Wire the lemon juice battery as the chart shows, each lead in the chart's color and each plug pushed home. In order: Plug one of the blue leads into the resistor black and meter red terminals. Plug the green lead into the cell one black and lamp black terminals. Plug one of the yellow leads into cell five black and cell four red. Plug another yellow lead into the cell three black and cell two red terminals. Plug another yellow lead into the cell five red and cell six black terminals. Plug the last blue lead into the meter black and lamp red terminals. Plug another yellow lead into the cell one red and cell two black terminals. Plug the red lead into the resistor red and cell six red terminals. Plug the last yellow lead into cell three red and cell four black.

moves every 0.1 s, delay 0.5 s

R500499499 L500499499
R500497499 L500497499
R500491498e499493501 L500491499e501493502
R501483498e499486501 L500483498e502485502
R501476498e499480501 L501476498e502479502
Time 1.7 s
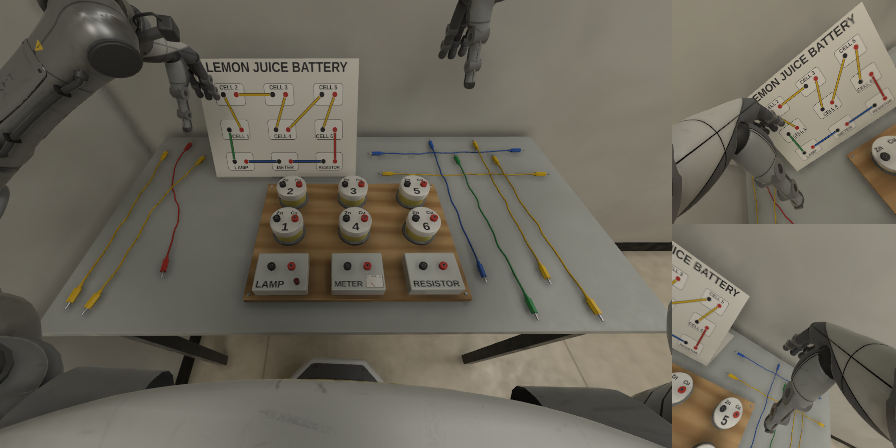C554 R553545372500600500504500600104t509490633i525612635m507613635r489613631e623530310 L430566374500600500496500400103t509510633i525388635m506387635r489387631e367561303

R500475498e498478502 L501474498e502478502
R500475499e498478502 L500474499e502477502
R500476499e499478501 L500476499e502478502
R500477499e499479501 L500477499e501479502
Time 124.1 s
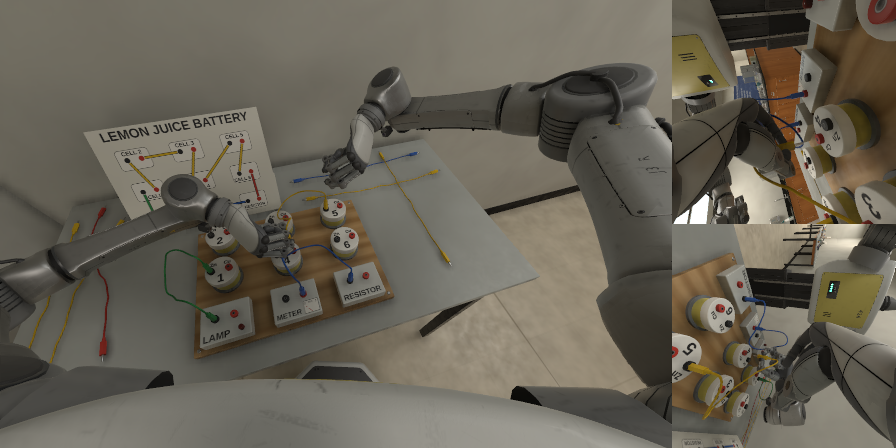C554 R493597357418556488515501401011t517531622i518570624m507547580r489543571e589546332 L474622330577550539455500589000t518459621i519437623m507451568r489453560e363592278

R501499499 Lt501488496
L502502499t501488496
L502505499t501488496
L502506499t501488495
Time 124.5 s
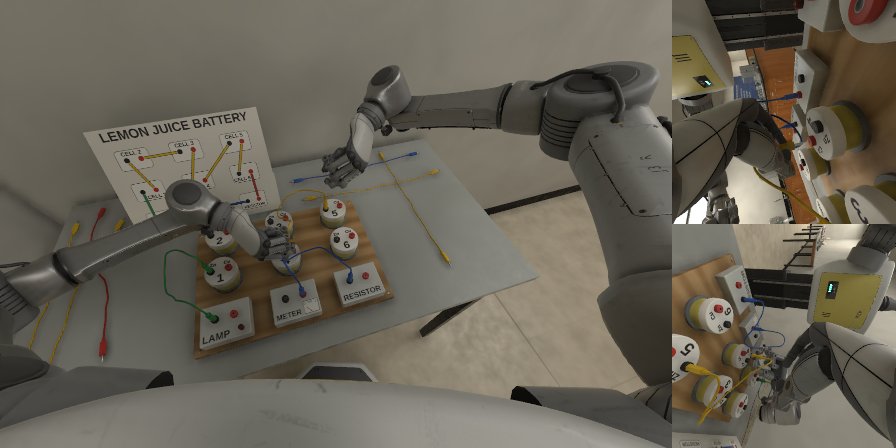C554 R493597356418556488515501401011t517531622i518570624m507547580r489543571e589546332 L473625330577550539455500589000t518459622i519437623m507451568r489453560e363594277

L501505499t501488495
L500504499t501488495
L500504499t501488496
L501503499t501488496
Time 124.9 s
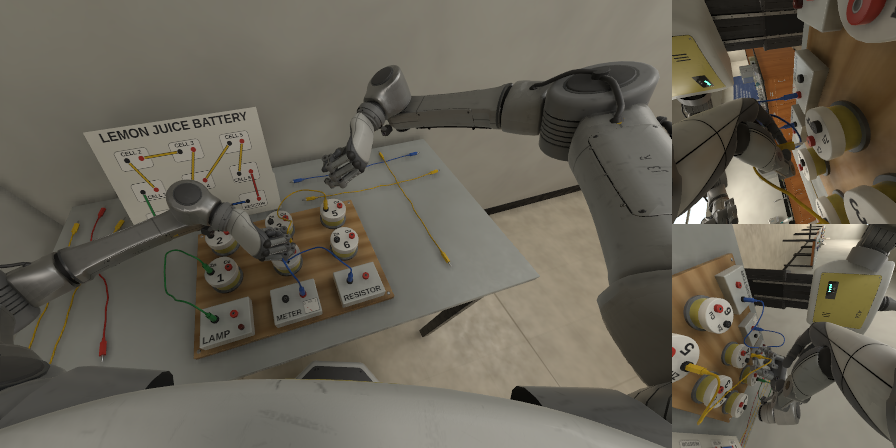C554 R493597356418556488515501401011t517531622i518570624m507547580r489543571e589546332 L474625330577550539455500589000t518459622i519437623m507451568r489453560e363594277

L501502499t501488496
L501502500t501488495
L501503500t501488495
Lt501488496
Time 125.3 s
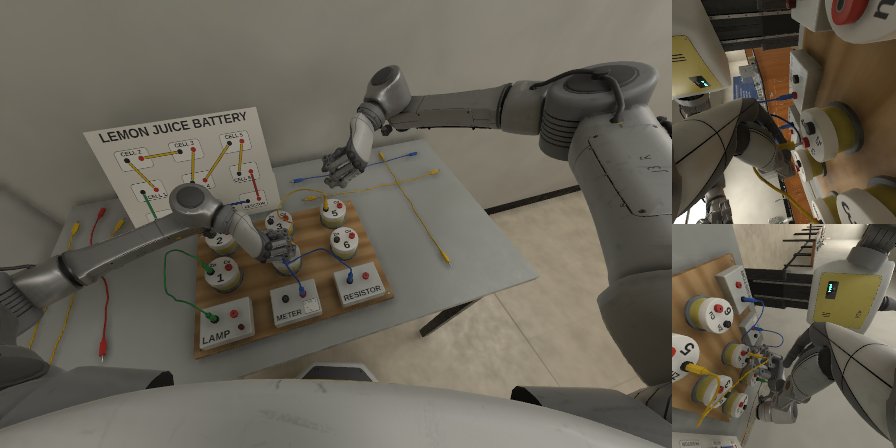C554 R493597356418556488515501401011t517531622i518570624m507547580r489543571e589546332 L474628330577550539455500589000t518459621i519437623m507451568r489453560e364595277

Lt501488496
Lt501488496
Lt501488496
Lt501486495i503514493r500501500
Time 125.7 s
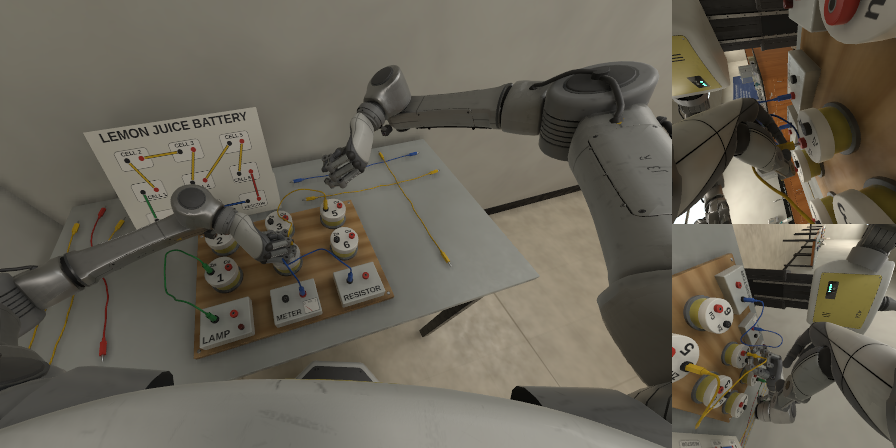C554 R493597357418556488515501401011t517531622i518570624m507547580r489543571e589546332 L474629331577550539455500589000t518459622i519437623m507451568r489453560e364596277

Lt503477490i505522487m500500501r500501501
Lt503472485i506527482
L501503500t503472485
L501504500t503473486r500500499
L502505500t503473486m500500499
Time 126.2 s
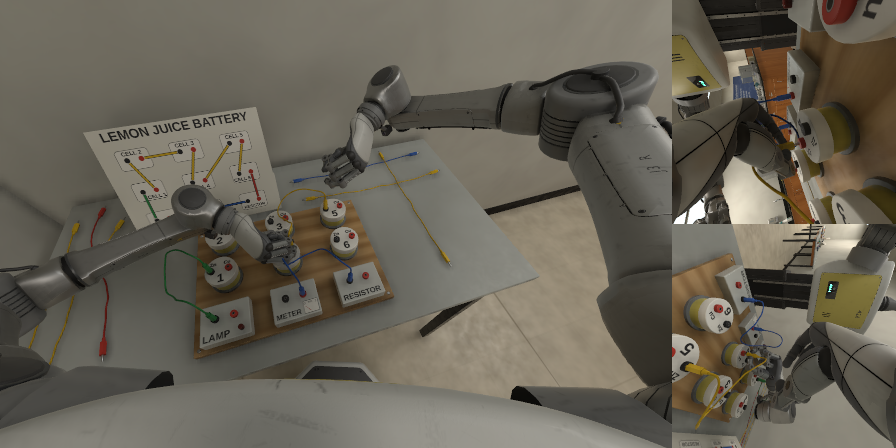C554 R493597357418556488515501401011t517531622i518570624m507547580r489543571e588546332 L474629331577550539455500589000t518459622i519437623m507451568r489453560e364596277

L502507499t503473487
L501508500t503473487
L501509500t503473487
L502509500t503473487
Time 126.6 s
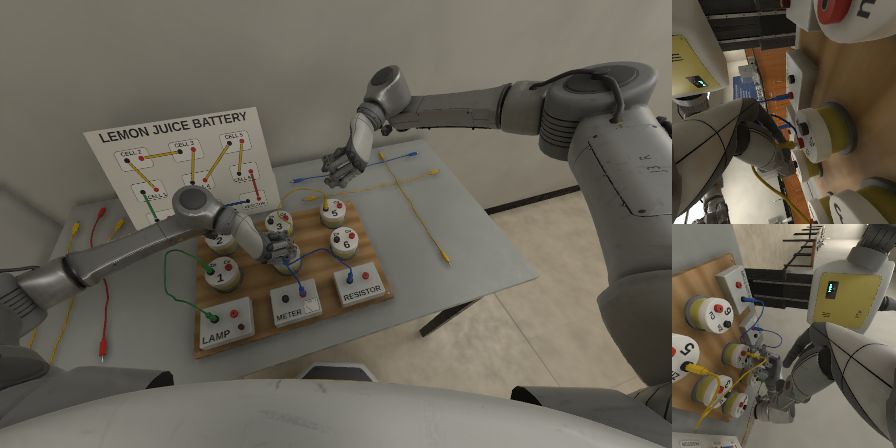C554 R493597357418556488515501401011t517531622i518570624m507547580r489543571e588546332 L474630331577550539455500589000t518458621i519437623m507451569r489454561e364596277

L502509500t503473487
Lt503473487
Lt503473487
Lt503473487
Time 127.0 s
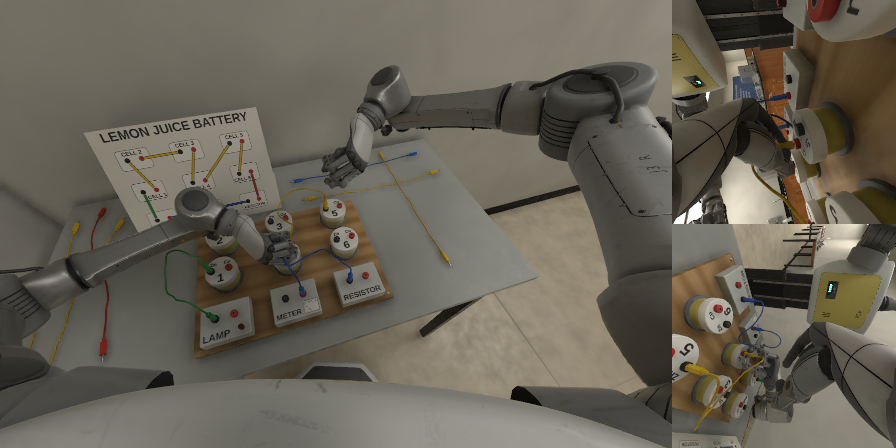C554 R493597357418556488515501401011t517531622i518570624m507547580r489543571e588546332 L474632331577550539455500589000t518458621i519437623m507451568r489454560e365597277

Lt503473487
Lt503473488
R501495499 Lt502480492i505521488m500501502r500500502
R501490499e499492500 Lt499496498i501507496m500502507r500501506e503504501
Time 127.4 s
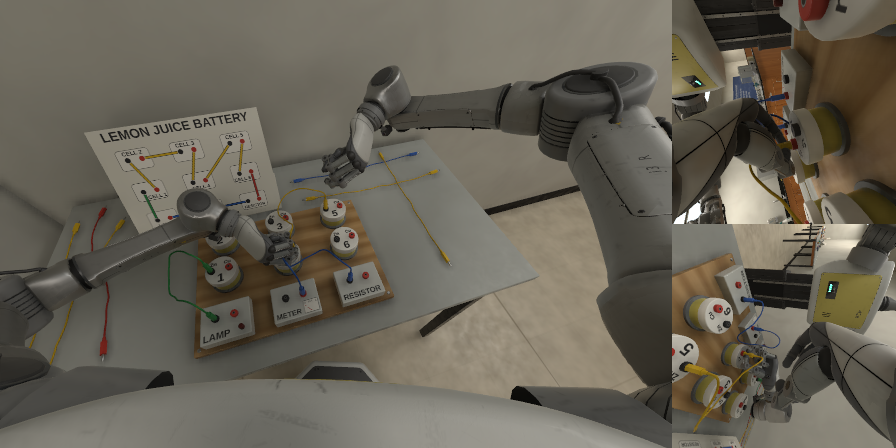C554 R493597357418556488515501401011t517531622i518570624m507547580r489543571e588546332 L474632331577550539455500589000t518458620i519438623m507451568r489454560e365598278

R501483500 L501504499t498508501i499495500m500500509r501504508
R501477500 L501502499t498510502i499492501m500500510r500503508
R500478499 L500498499t498510502i499492501r500501506
R500484498 L498494497t499505501i499496501
R501492497 L494490495t500501500m499500502
R502497498 L489485493i500501500
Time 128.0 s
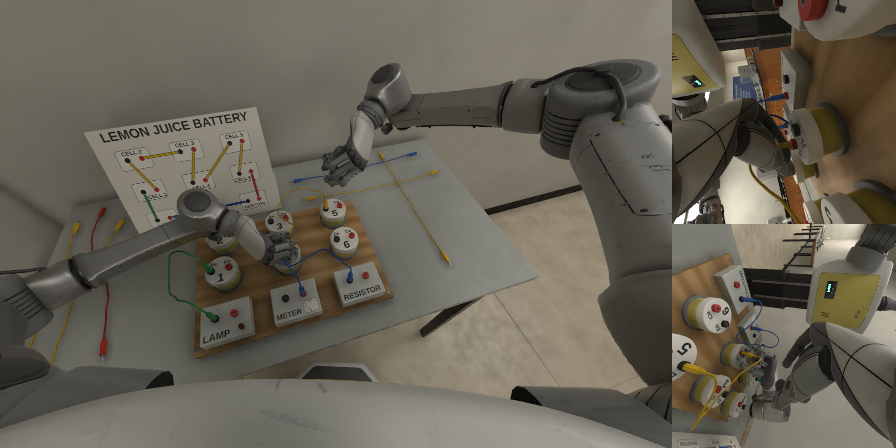C554 R493595357418556488515501401011t517531622i518570624m507547580r489543571e589544332 L474632331577550538455500589000t518459620i519437623m507453570r489454562e365598278

L485478491
L482471491
L484462493
L487454496
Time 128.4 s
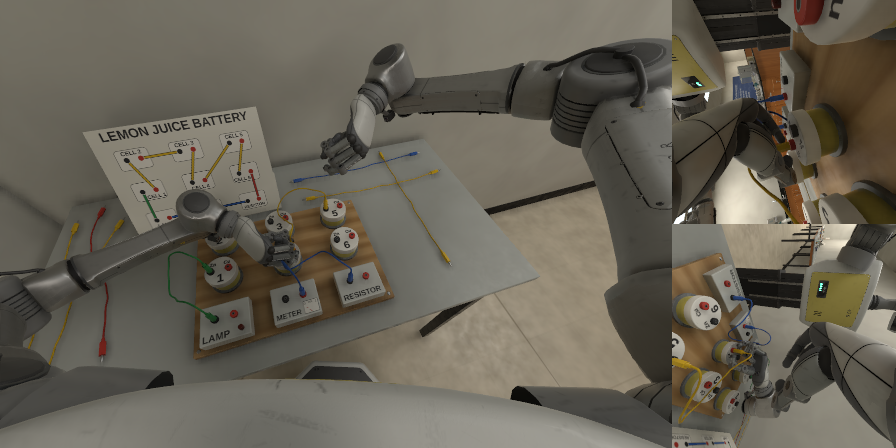C554 R493587357418556488515501401011t517531622i518570624m507547580r489543571e589539331 L474632330577550539455500589012t516469622i518429624m507453580r489457571e365597276

L490450499
L492448500
L492448499
L492451499
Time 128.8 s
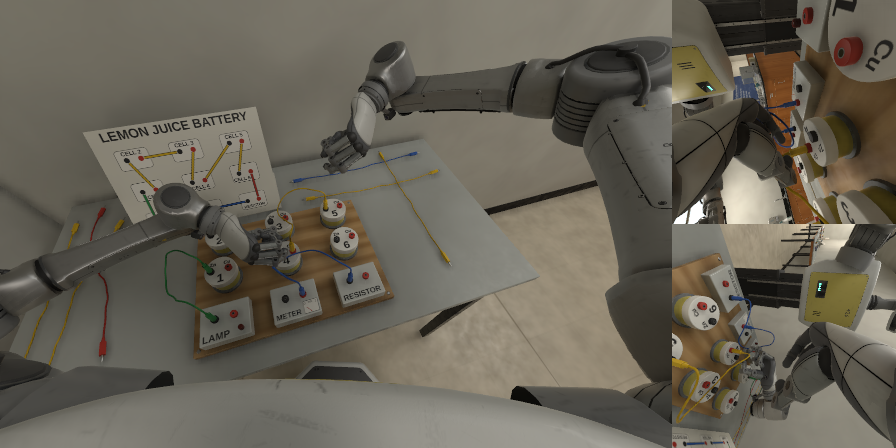C554 R493586356418556488515501401011t517531622i518570624m507547580r489543571e589539331 L467624328577550539455500589011t517469622i518430624m506453580r489457571e359590272

L494462500
L497475500
L499488500
hold
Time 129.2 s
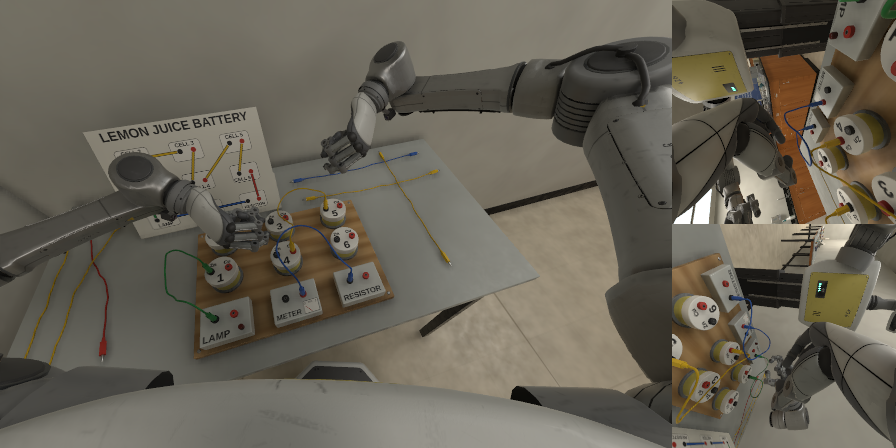C554 R493586357418556488515501401011t517531622i518570624m507547580r489543571e589539331 L462603327577551539455500589011t517469622i518430624m506453580r489457571e354577272

L501499499
hold
hold
B504495505
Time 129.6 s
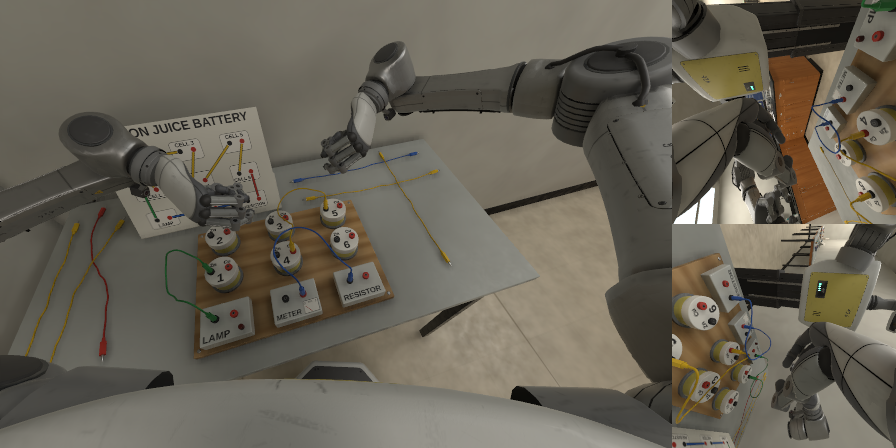C554 R493586357418556488515501401011t517531622i518570624m507547580r489543571e589539331 L459587327577551539455500589011t517469622i518430624m506453580r489457571e351568272

B512487514
B521476525
B529468534
B536460542
B540456547
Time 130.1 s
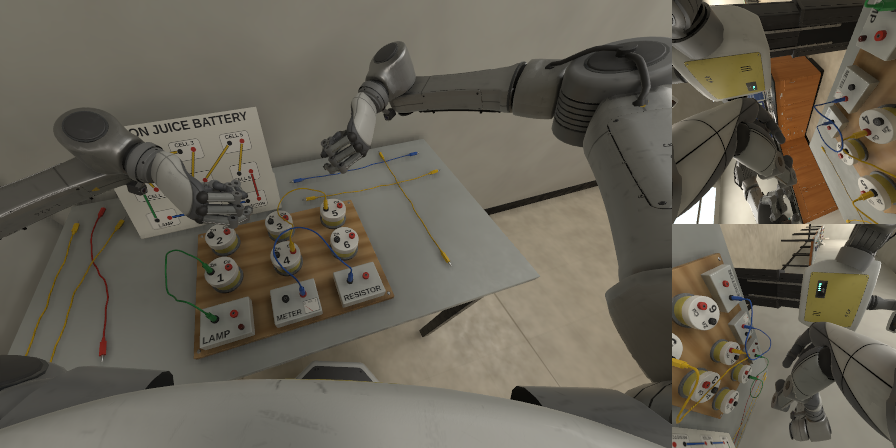C554 R493586356418556488515501401011t517531622i518570624m507547580r489543571e589539331 L459586327577550539455500589011t517469622i518430624m506453580r489457571e351568272

B543454550
B542455550
L499499498 B540457546
B535462541
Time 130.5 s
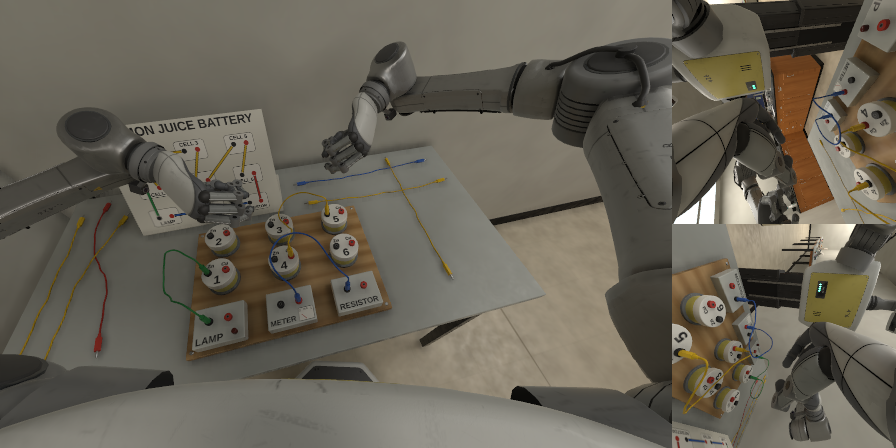C554 R494586357418556488515501401011t517531622i518570624m507547580r489543571e591539332 L459586328577550539455500589011t517469622i518430624m506453580r489457571e353568274

B528469533
B519478524
B511488513
hold
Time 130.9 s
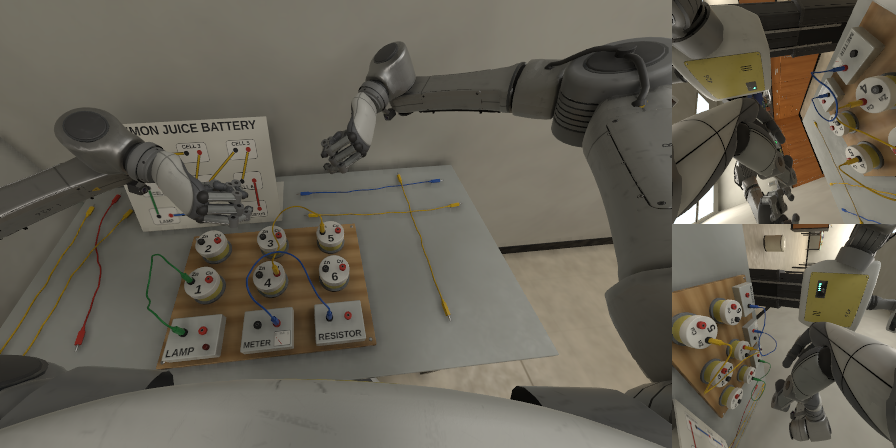C554 R493586357418556488515501401011t517531622i518570624m507547580r489543571e589539331 L458586327577550539455500589011t517469622i518430624m506453580r489457571e351568272

hold
hold
hold
hold
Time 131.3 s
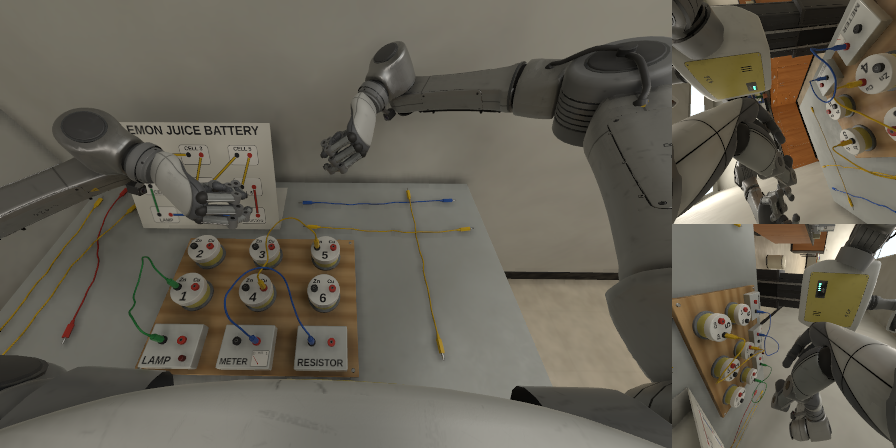C554 R493586356418556487515500401011t517531622i518570624m507547580r489543571e588539330 L458586326577551539455500589011t517469622i518430624m506453580r489457571e350567270

hold
hold
hold
R507502498500500498500
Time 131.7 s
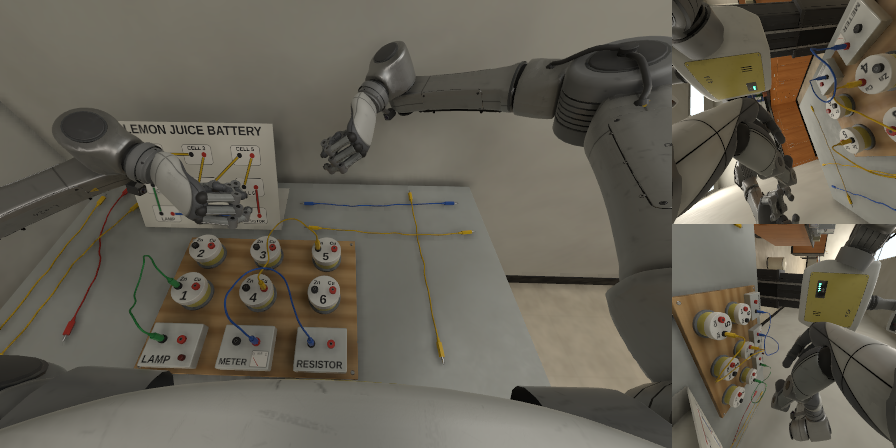C554 R493586356418556488515501401011t517531622i518570624m507547580r489543571e590539332 L459586327577550539455500589011t517469622i518430624m506453580r489457571e352567272

R516506498500501495500t500503499i500497499
R529511498501501490500t500501500i500499500
R539515498501501486500
R546516498501502483500
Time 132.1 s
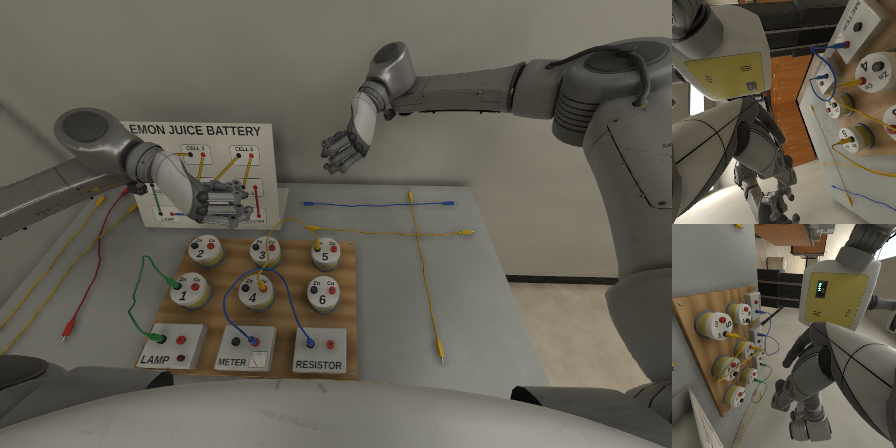C554 R493586356418556488515500401011t517531622i518570624m507547580r489543571e589539331 L459586327577550539455500589011t517469622i518430624m506453580r489457571e351568272

R548515497501502482500
R549514497501502482500e512483492
R549514497501502482500e509483493
R549514497501502481500
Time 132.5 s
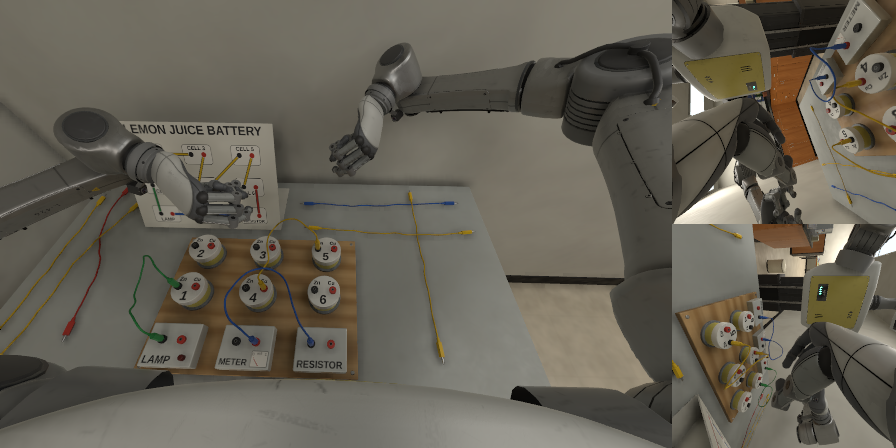C554 R500589356423562489514500401009t517533622i518569623m507547580r489543571e593538330 L459586327577550539455500589011t517469622i518430624m506453580r489457571e352568272

R549514497501502481500
R549514498501502482500
R550514498501502482500
R550515498501502481500
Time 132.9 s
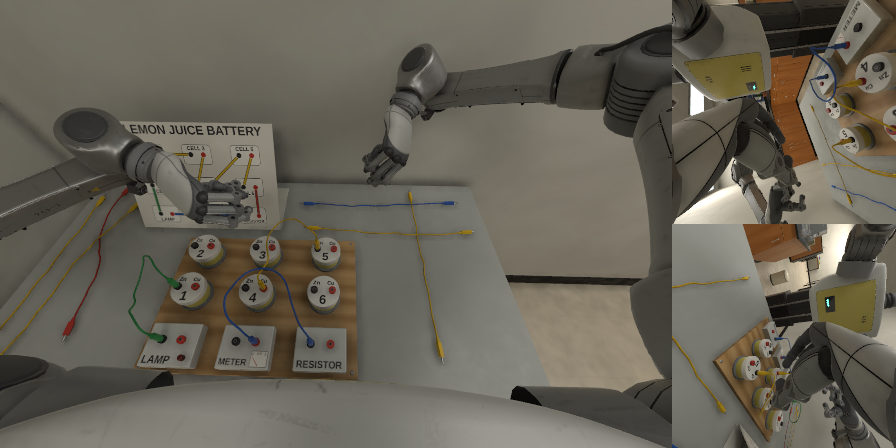C554 R520597356440580492511498401009t517533622i518569624m507547580r489543571e600531326 L459586327577550539455500589011t517469622i518430624m506453580r489457571e351568272

R549516497501502481500e501493498
R547517497501502481500
R545520498501502482500
R543526498501502482500
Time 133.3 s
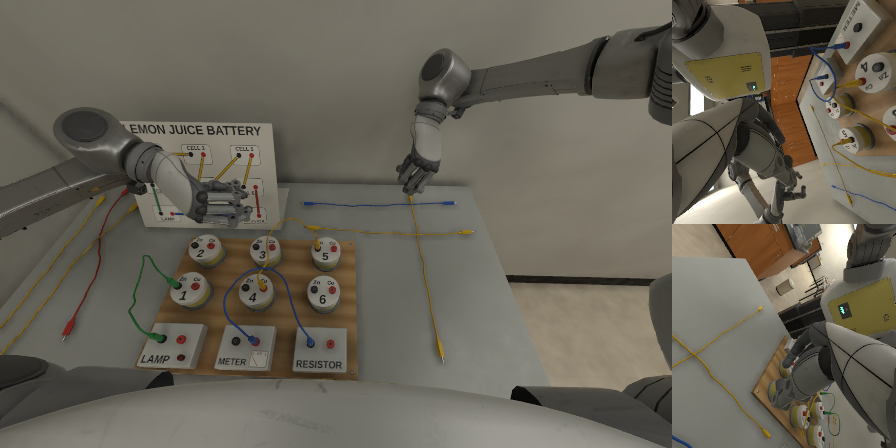C554 R542604356463593495507497400009t517533622i518569624m507547580r489543571e605526322 L458586327577550539455500589011t517469622i518430624m506453580r489457571e351567272

R541531498501502481500
R538534498501502481500e496522507
R535536498501501482500
R529536498501501486500
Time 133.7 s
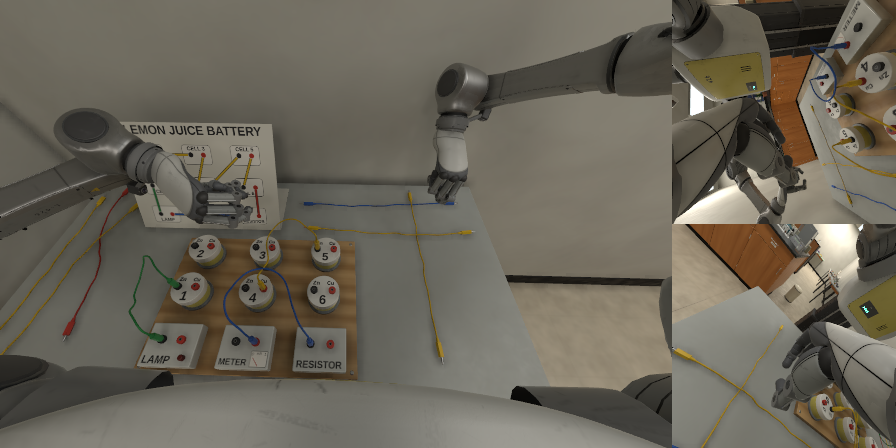C554 R564612355488599497503498400009t517533622i518569624m507547580r489543571e607523320 L458586327577550539455500589011t517469622i518430624m506453580r489457571e351568272

R521535498501501489500e496531506
R511534499
R504531499501500498500
R501522499
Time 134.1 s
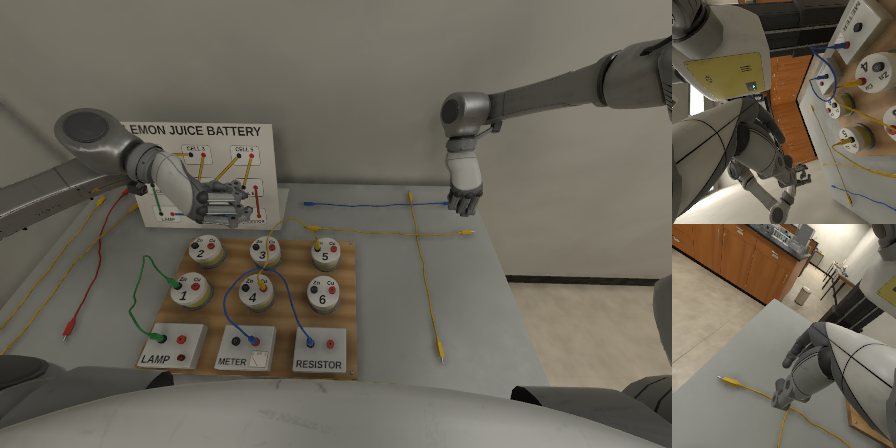C554 R582624355515599498499499400009t517533622i518569624m507547580r489543571e607528322 L458586327577550539455500589011t517469622i518430624m506453580r489457571e351568272

R500513498
R500506498
hold
hold
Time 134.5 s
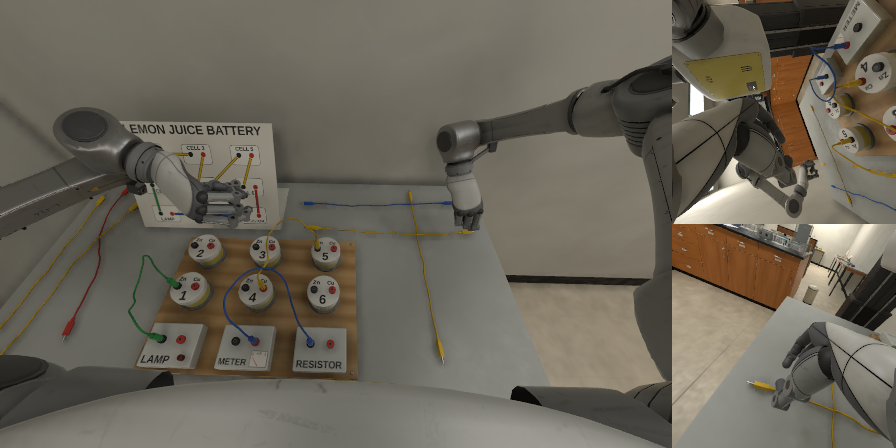C554 R592639354530595498497499400009t517533622i518569624m507547580r489543571e606540324 L458586327577550539455500589011t517469622i518430624m506453580r489457571e351567272

hold
hold
R500499499
R500499500
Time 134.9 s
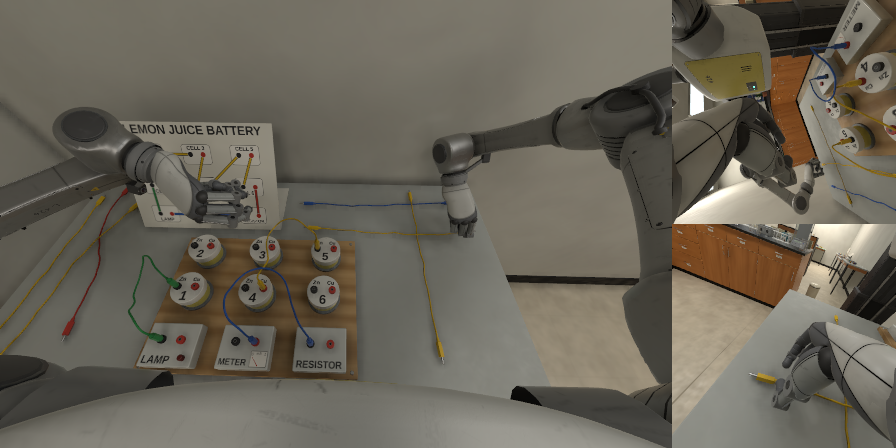C554 R593646354531595499497500400009t517533622i518569624m507547580r489543571e604545325 L458586327577550539455500589011t517469622i518430624m506453580r489457571e351567272

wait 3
R504502499500498500500
R508506499500495499500
R513509499500492499500
R515511499500491500500
R512511499500493500500
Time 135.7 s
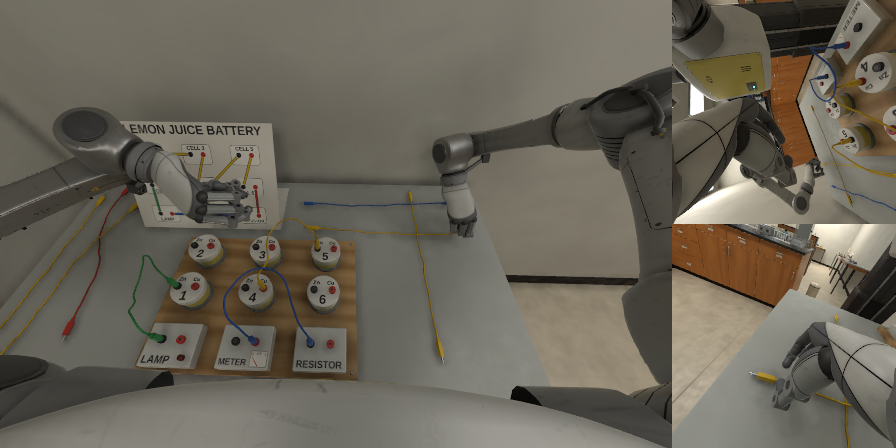C554 R593646355531595499497500400009t517533622i518569624m507547580r489543571e604545325 L458586327577550539455500589011t517469622i518430624m506453580r489457571e351567272

R506510499500496500500
R502507499
R501505499
hold
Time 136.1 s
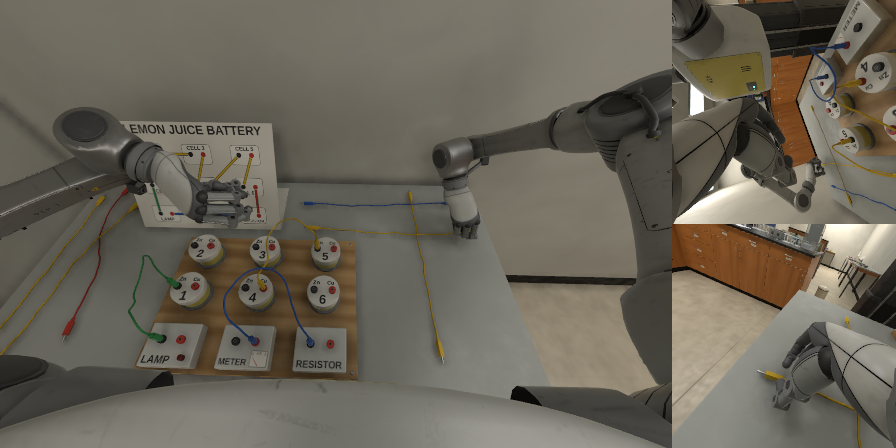C554 R596649355531595502506500400009t517533622i518569624m507547580r489543571e604546325 L458586327577550539455500589011t517469622i518430624m506453580r489457571e351567272

Rt500503500i500497500
Rt500504501i500496501
hold
Rt501504501i501496501
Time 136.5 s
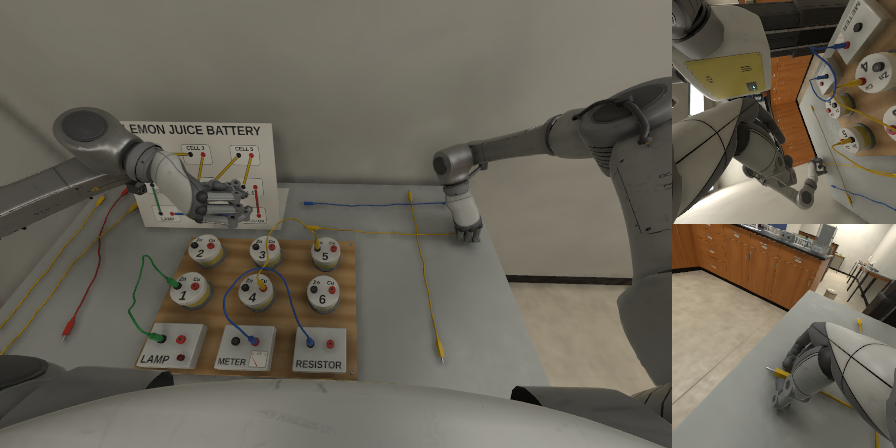C554 R599653355531595503511500401009t517533622i518569623m507547580r489543571e604548325 L458586327577550539455500589011t517469622i518430624m506453580r489457571e351567272

Rt501505500i501495500
Rt501505500
Rt500502500i499500500
Rt500502499i500498499
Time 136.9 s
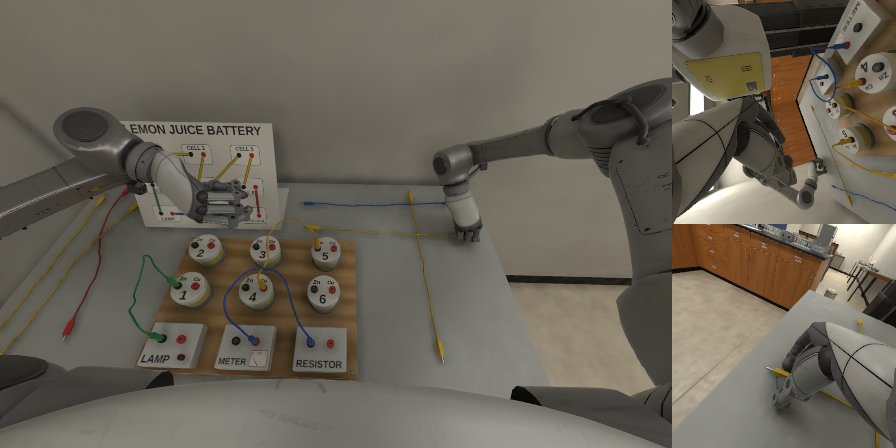C554 R599653355531595503511500401006t517535622i518567623m507547580r489543571e604549325 L459586327577550539455500589011t517469622i518430624m506453580r489457571e351568272

Rt500504498i500495498m500500497r500500498
Rr500500497
Rt500504499m500500496r500500497
Rt500504499i501497499m500500497r500500497
hold
Rt500504499m500500497r500501498
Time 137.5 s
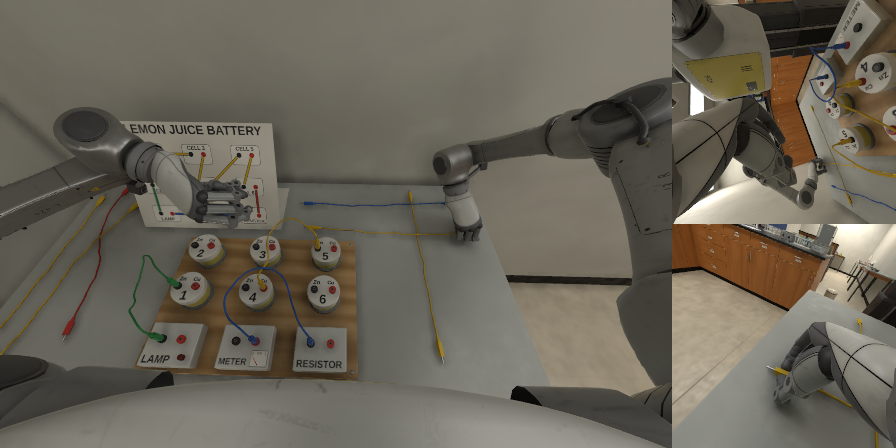C554 R599653355531595503511500401000t518539622i519564623m507547580r489543571e604548325 L459586327577550539455500589011t517469622i518430624m506453580r489457571e351568272

hold
R501500498 Lt500501500i500499500
R501497498
R500491498500501501500
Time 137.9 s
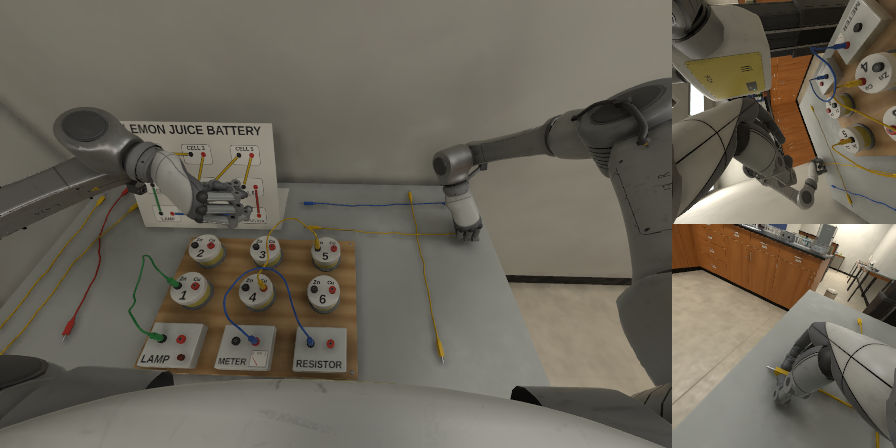C554 R599653355531595503511500401000t518539622i519563623m507547575r489543567e604549325 L459586327577550539455500589011t517469622i518430624m506453580r489457571e351567272

R500483497501501503500t500504499m500501499r500501498
R499475495502503506500t500502500i500498500
R498469492503505510500t500502500
R497466489504507514500t500503499i500497499m500500499 L502499499
R497465488504508516500t500504498i500496498m500500498r500500499 L504500499
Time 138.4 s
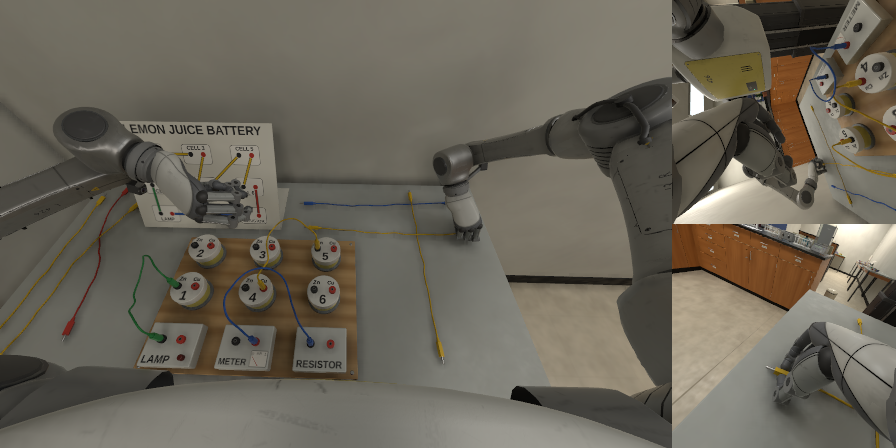C554 R599653355531595503511500401000t518539622i519562623m507547573r489544566e604548325 L458586327577550539455500589012t516469622i518429624m506453580r489457571e351567272

R498465488504508517500t500505498m500500498r500501498 L510502500501500502500
R497465489504508517500t500506498i501495498m500501498r500501497 L519504501501500503500
R497465488504509518500t500506498m500501498e528484468 L526505501501500505500
R497466487504509518500t500506498 L530506501502500505500
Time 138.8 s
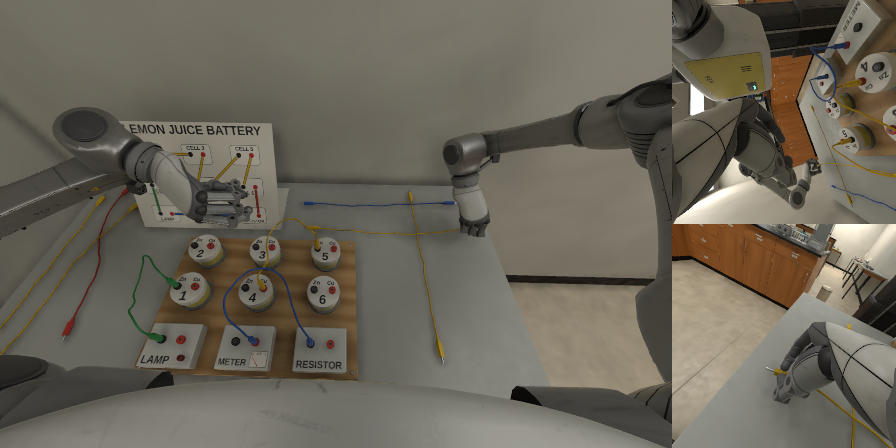C554 R598643353523597505506503400000t518540622i519562623m507548572r489545564e612540320 L459586327577550539455500589012t516469622i518429624m506453580r489457571e351567272

R497465487505508517500t500507497i501493497 L532507501502500506500
R496465487504508517500t500507497m500500499 L533507501502499506500
R496466488504508517500t500507497 L533507502502499505500
R496466488504508518500t500507497 L532507502502500505500
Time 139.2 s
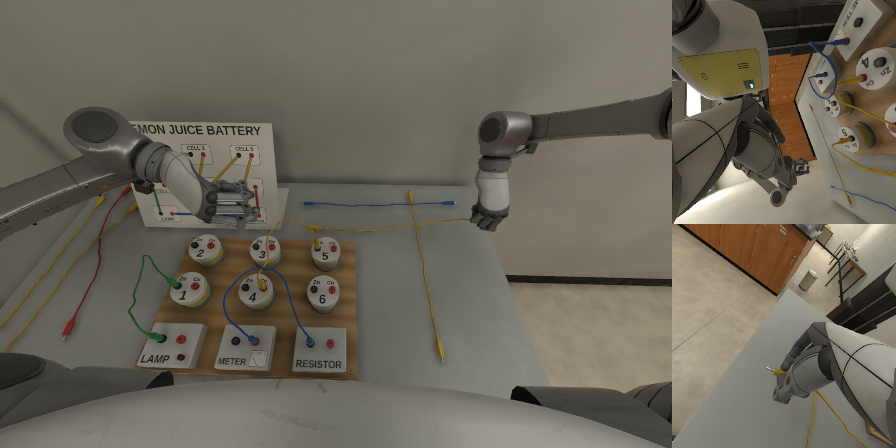C554 R595629349501599510493510401000t518540622i519561623m507548570r489546562e626531308 L463587328576552539455498589012t516469622i518429624m506453580r489457571e353569276

R496466487504508518500t500507497 L532507502502500506500
R496466487505508517500t500507497 L532507501502500506500
R495467487505509517500t500507497 L532507501502500505500
R495467487504508518500t500507497 L532507501502500505500
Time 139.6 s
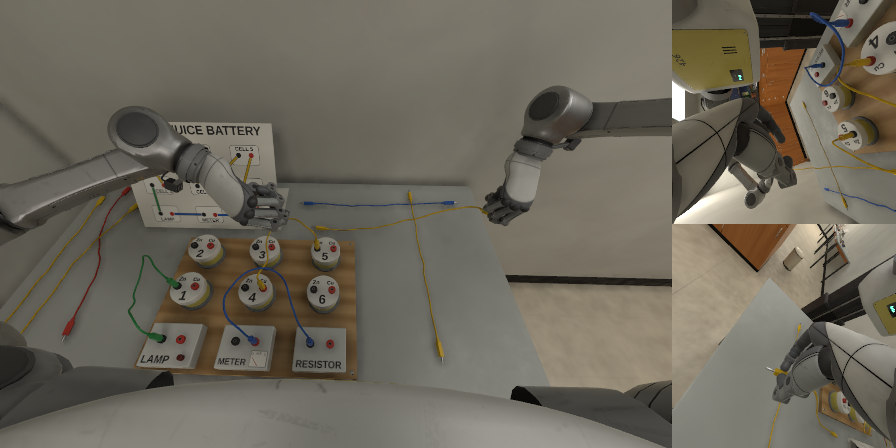C554 R592614344478596518478513403000t518540622i519561623m507549568r489546561e637525292 L476591329571557541455492589012t516469622i518429624m506453580r489457571e359570289

R495466487504508518500t500507497 L532507502502500506500
R494467487505508517500t500507497 L532507502502500506500
R494469488505508516500t500507497 L532508501502500505500
R495471488504507515500t500507497 L531508501502500505500
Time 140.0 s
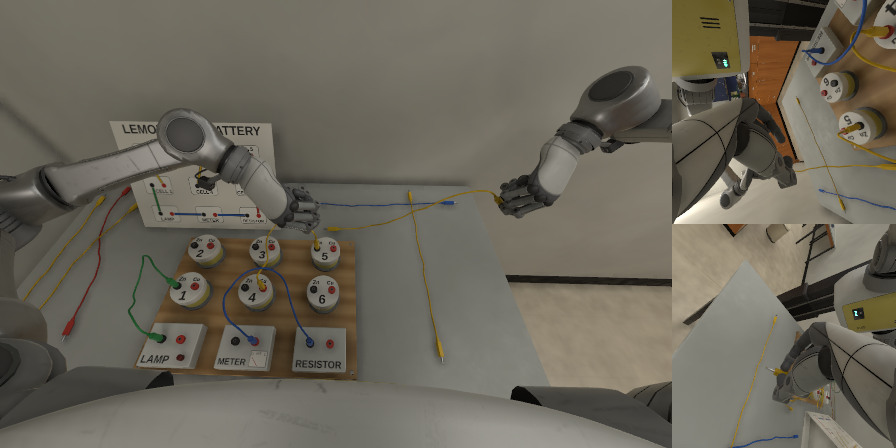C554 R590599340458586528464513408000t518540622i519561623m507549568r489546561e645523275 L490594330566561543456486589012t516469622i518429624m506453580r489457571e369570304

R495473490503505513500t500507497 L529509501502500505500
R495476492503504510500t500507497 L528511502502499505500
R496479495502503507500t500507497 L527512502502499505500
R497482496502502506500t500506498i501494498 L526513501502500505500
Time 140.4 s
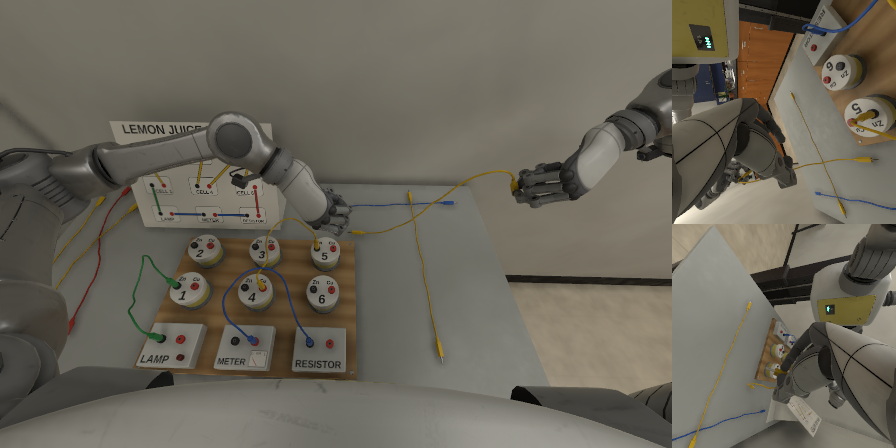C554 R587585335443571540450508414000t518540622i519561623m507549568r489546561e649522260 L504598332561566544457480588012t516469622i518429624m506453580r489457571e383568318

R498483497t499504499i500497499m500500501 L526514501502500505500
R498485498t499503499m500499502r500500501 L526514501502500505500
R498487498t499503499m500499503r500499502 L526514501502500505500
R499488498t499503499m500499503r500499503 L526514501502500505500
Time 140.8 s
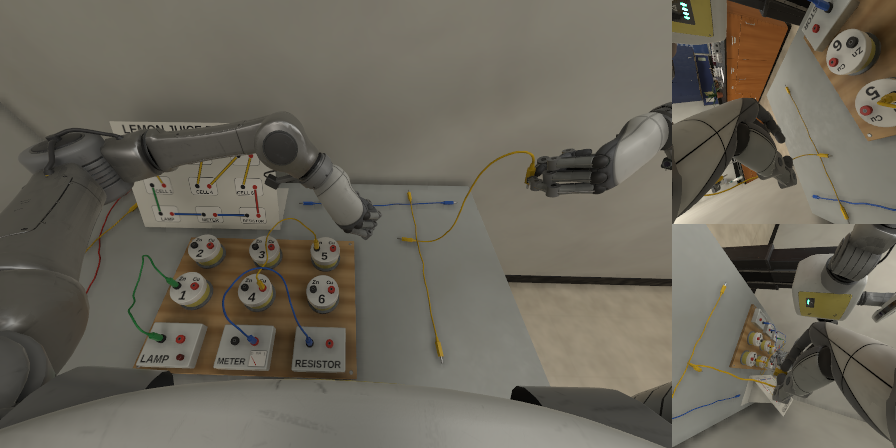C554 R585573332435558549441502419000t518540622i519561623m507549568r489546561e650521249 L517603333556569546459474587012t516469622i518429624m506453580r489457571e397567328

R499489499500501501500t499503499 L526513500502500505500
R499489499t499503499 L525513500502500505500
R498491499500500500500t499503499m500500501 L520510500502500504500
R498494499t499503499 L513507500
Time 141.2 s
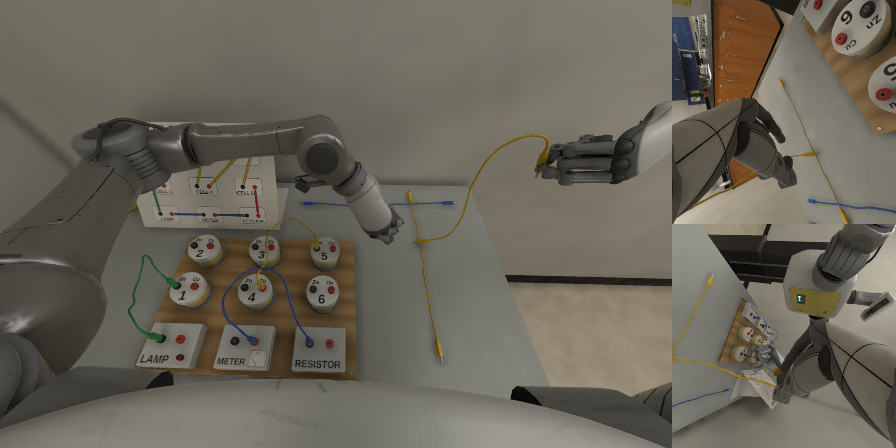C554 R584566331433554551440501420000t518540622i519561623m507549568r489546561e650520246 L529609334550572548461469587012t516469622i518429624m506453580r489457571e412566334

R498496499t499503499 L507503500501500501500
Rt499504499
Rt499504499
Rt499503499 L498499498
